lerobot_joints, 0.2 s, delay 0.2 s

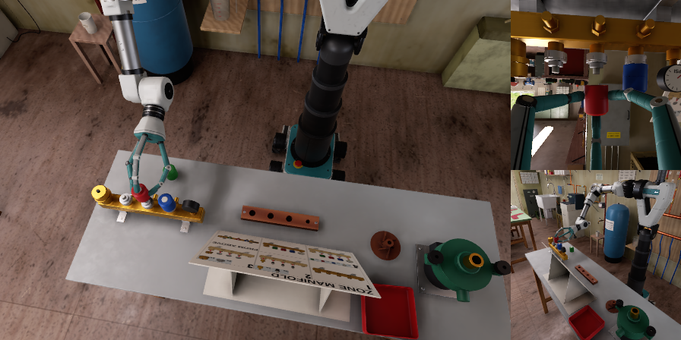R joints 65 87 -118 96 -85 -40 109, 552 -482 160, 97 8 -23, 4 89 46, 36, tips 0 -25 198, 22 13 199, -19 12 198. Torso joints 472. Base. Camera 825 -108 947, -44 -9 -89, -18 98 -2
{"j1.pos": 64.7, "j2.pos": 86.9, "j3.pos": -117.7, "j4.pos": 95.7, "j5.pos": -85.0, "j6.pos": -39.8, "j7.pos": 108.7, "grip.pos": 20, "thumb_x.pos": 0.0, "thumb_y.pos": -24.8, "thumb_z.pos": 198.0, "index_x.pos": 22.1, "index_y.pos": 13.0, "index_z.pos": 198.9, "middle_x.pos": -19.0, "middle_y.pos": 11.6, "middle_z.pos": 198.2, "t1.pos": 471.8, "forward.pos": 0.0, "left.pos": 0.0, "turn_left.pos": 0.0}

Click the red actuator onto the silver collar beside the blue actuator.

{"j1.pos": 63.2, "j2.pos": 84.5, "j3.pos": -118.2, "j4.pos": 92.7, "j5.pos": -86.1, "j6.pos": -43.2, "j7.pos": 112.7, "grip.pos": 12, "thumb_x.pos": 0.0, "thumb_y.pos": 0.3, "thumb_z.pos": 190.1, "index_x.pos": -10.9, "index_y.pos": -11.0, "index_z.pos": 182.9, "middle_x.pos": 10.3, "middle_y.pos": -6.8, "middle_z.pos": 185.2, "t1.pos": 471.8, "forward.pos": 0.1, "left.pos": -0.1, "turn_left.pos": 0.0}
